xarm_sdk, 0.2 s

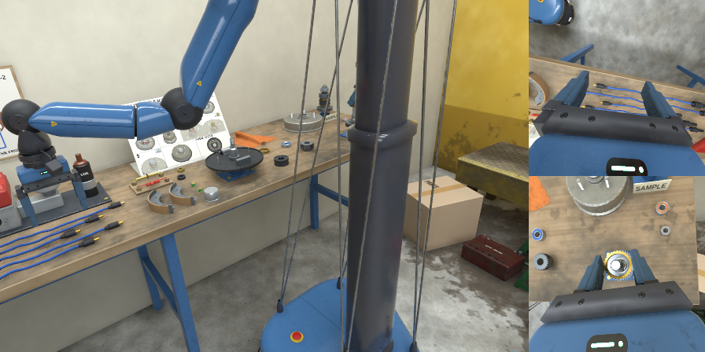R 395 -522 160, 57 5 -82, 9 -100 0, 49. L 242 703 181, 0 0 -100, 0 100 0, 94. Base. Camera -630 731 569, 74 -52 -43, -61 -79 -8
right.set_servo_cartesian([395.3, -522.1, 160.2, 179.9, -35.0, 5.0])
right.set_gripper_position(444)
left.set_servo_cartesian([242.2, 703.2, 181.1, -180.0, 0.0, -180.0])
left.set_gripper_position(850)
base.move(0.0, 0.0, 0.0)

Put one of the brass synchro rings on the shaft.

right.set_servo_cartesian([394.4, -522.2, 129.9, 179.8, -34.9, 5.1])
right.set_gripper_position(355)
